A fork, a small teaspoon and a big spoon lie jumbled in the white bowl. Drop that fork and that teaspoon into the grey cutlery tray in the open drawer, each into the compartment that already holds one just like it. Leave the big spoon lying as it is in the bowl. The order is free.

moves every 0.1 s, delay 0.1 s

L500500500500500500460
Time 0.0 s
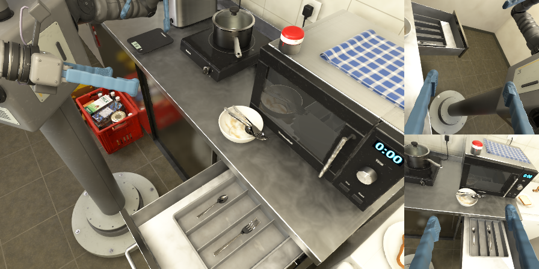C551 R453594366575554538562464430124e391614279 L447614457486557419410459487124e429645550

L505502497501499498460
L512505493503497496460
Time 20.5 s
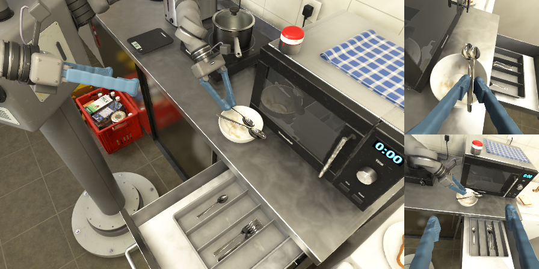C551 R453594366575554538562464430124e391614279 L515657404549569447429496429007e466591518

L471510440496478504500e523499417
L471517447496478504500e517503417
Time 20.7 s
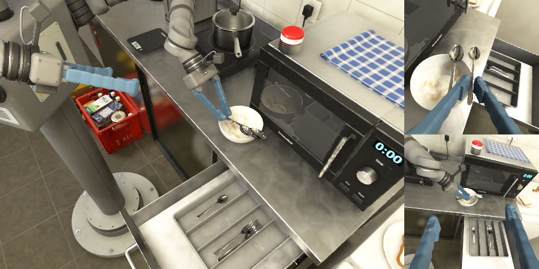C551 R453594366575554538562464430124e391614279 L511657394554569451438493422007e471590506

L472522455496477504500e511506421
L474525464496477504500e506509426
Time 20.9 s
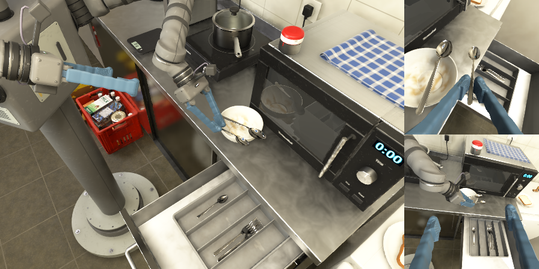C551 R453594366575554538562464430124e391614279 L506660384558569457449490415007e474590492

L476527469496477505500e501510430
L477530473496476505500e495505430
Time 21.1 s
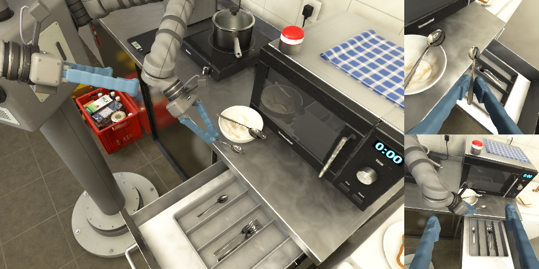C551 R453594366575554538562464430124e391614279 L502664378562570464461487409007e476592479

L476534475496476505500e489500429
L476537478496476504500e484497428
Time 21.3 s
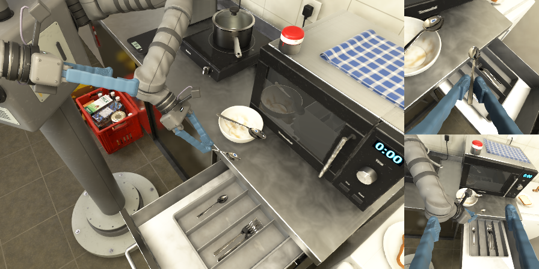C551 R453594366575554538562464430124e391614279 L498668373564571470474484405007e476593468

L477538479497477504500e480500431
L479538481497477505500e481510439
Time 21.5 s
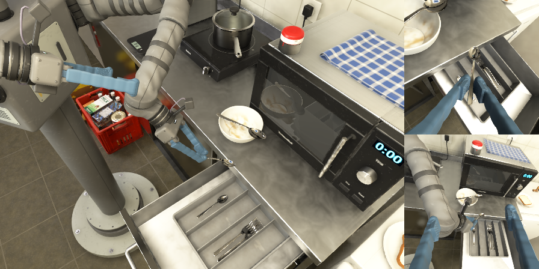C551 R453594366575554538562464430124e391614279 L494674369566572478488481403007e474593456

L482537483496477505500
L485535485496476505500
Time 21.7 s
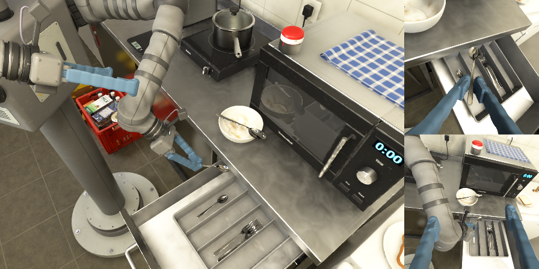C551 R453594366575554538562464430124e391614279 L491681365567573485502479402007e470593445

L489532486496476505500
L494534486496477505500
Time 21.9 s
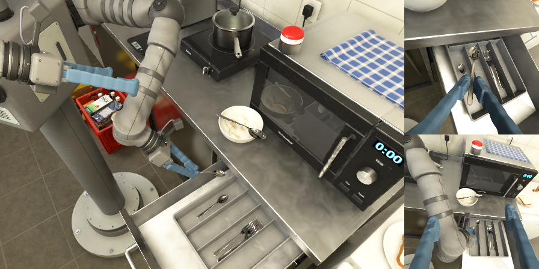C551 R453594366575554538562464430124e391614279 L488687363566575493516477404007e468598437

L502536486496477505500
L517535489496477504500
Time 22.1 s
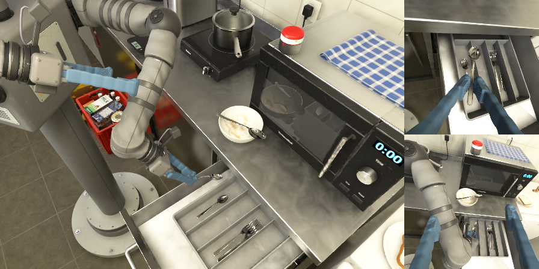C551 R453594366575554538562464430124e391614279 L487692360564577500529476408007e465603431

L532531492496477504500
L542526497496477504500
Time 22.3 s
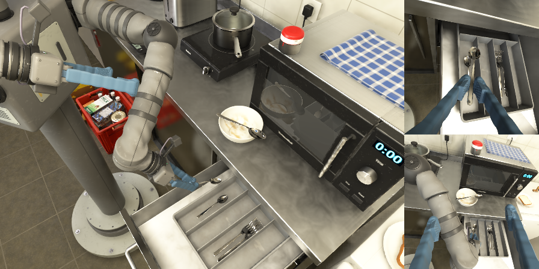C551 R453594366575554538562464430124e391614279 L489698358562578507542475413007e463610427

L544525501496479504500
L538530504497486503500
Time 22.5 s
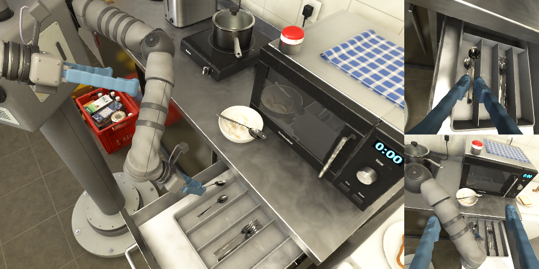C551 R453594366575554538562464430124e391614279 L495703357558580514554474420007e461616424

L529535505498493501500
L520537505
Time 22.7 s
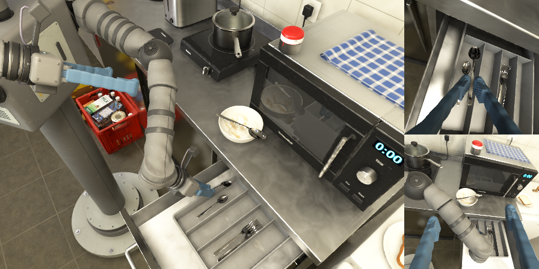C551 R453594366575554538562464430124e391614279 L502707358554582519564475427007e459621422

L513534504
L508528502
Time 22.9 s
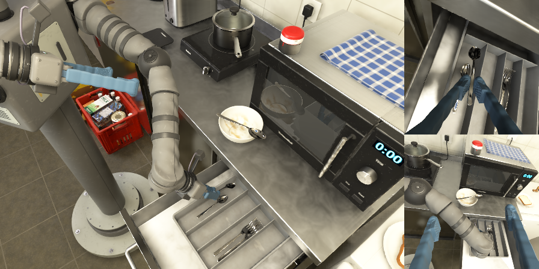C551 R453594366575554538562464430124e391614279 L506714359554582519565474429007e457627422

L504521501
L502513501
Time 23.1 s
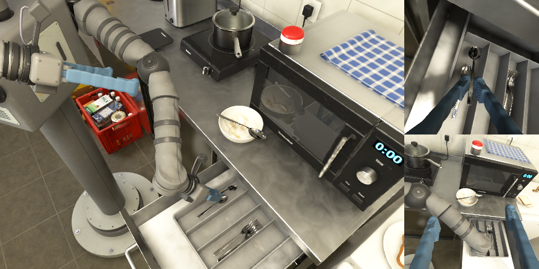C551 R453594366575554538562464430124e391614279 L507719360554582519565474429007e456631421

hold
hold
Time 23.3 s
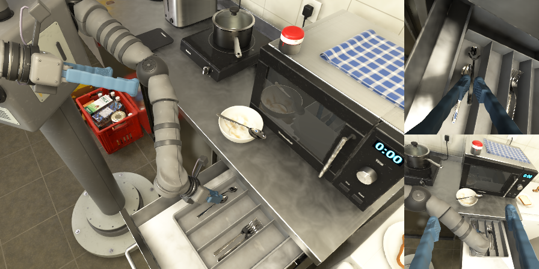C551 R453594366575554538562464430124e391614279 L508722360554582519565474428007e455633421

hold
hold
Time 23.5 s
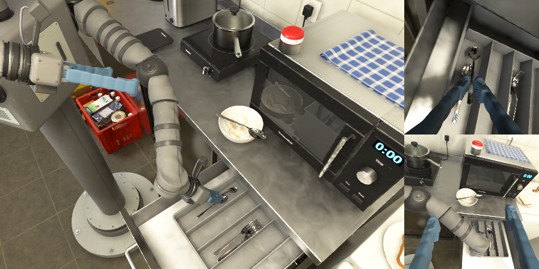C551 R453594366575554538562464430124e391614279 L508722360554582519565474428007e455633421

L500500500500500500513
hold
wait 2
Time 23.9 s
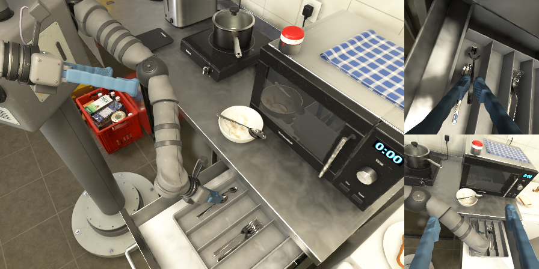C551 R453594366575554538562464430124e391614279 L508722360554582519565474428007e455633421

hold
hold
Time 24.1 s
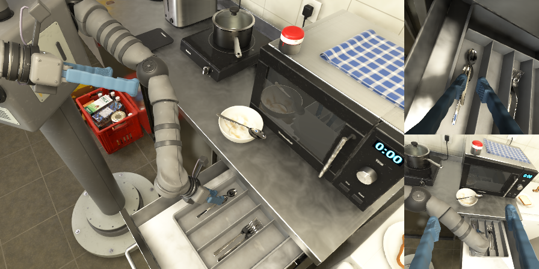C551 R453594366575554538562464430124e391614279 L508722360554582519565474428020e455633421

L499494499
L496484498
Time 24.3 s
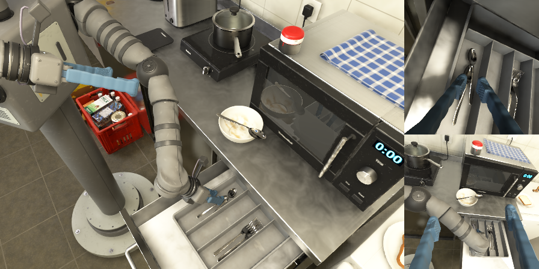C551 R453594366575554538562464430124e391614279 L508722360554582519565474428020e455633421

L493468497500500500530
L489453498
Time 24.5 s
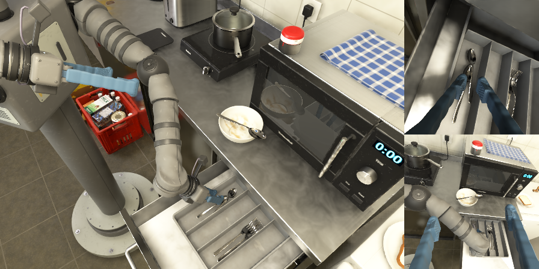C551 R453594366575554538562464430124e391614279 L507719359554582519565474428020e456632421

L484442501501500498500
L480436507503500494500
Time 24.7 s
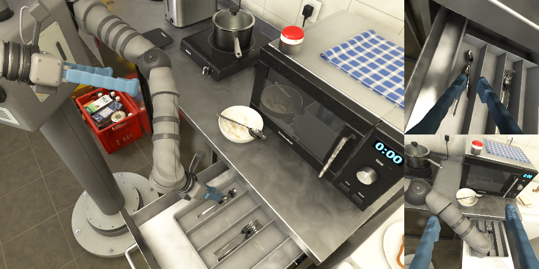C551 R453594366575554538562464430124e391614279 L505712359555582518564473428027e458627422

L478436512504500491500
L478439515505500489500
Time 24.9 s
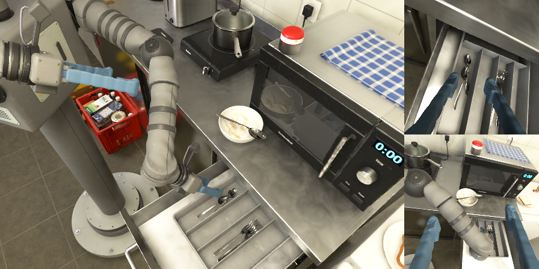C551 R453594366575554539562464430124e391614279 L502701360558580519563472428050e460618424

L481448515504499490500
L485460512503499492500
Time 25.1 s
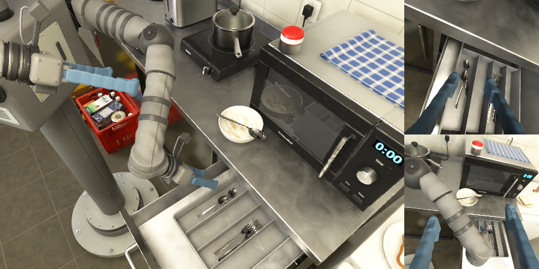C551 R453594366575554539562464430124e391614279 L498691362563575521561470427050e461609425

L490474508503499495500
L495486505
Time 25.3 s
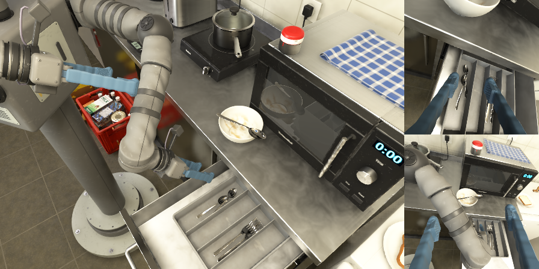C551 R453594366575554539562464430124e391614279 L496684364566572522560468427050e461603425

hold
hold
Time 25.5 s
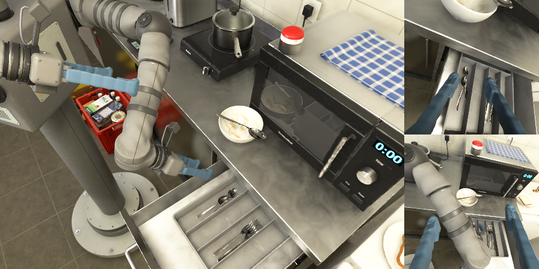C551 R453594366575554538562464430124e391614279 L495682365567571523559468426050e461600424

hold
hold
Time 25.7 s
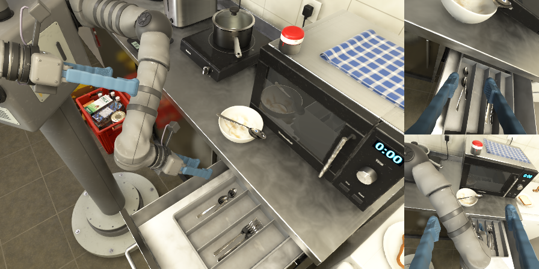C551 R453594366575554538562464430124e391614279 L495682365567571523560468426050e461600424

hold
hold
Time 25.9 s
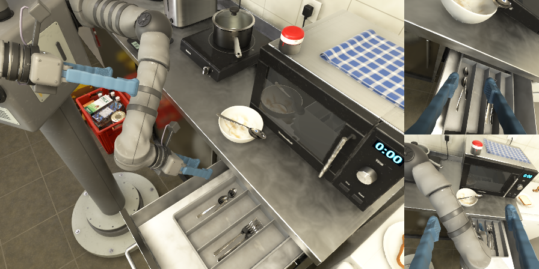C551 R453594366575554538562464430124e391614279 L495682365567571524560468426050e461600424

hold
hold
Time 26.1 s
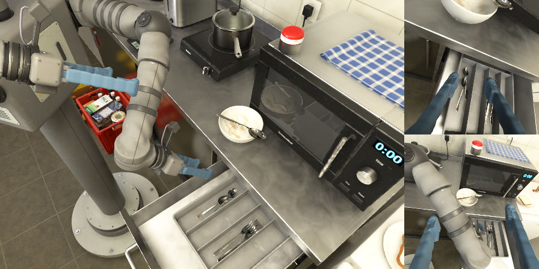C551 R453594366575554538562464430124e391614279 L495682365567571524560468426050e461600424

hold
hold
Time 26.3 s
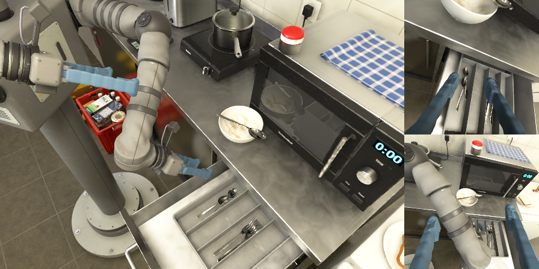C551 R453594366575554538562464430124e391614279 L495682365567571524560468426050e461600424

done
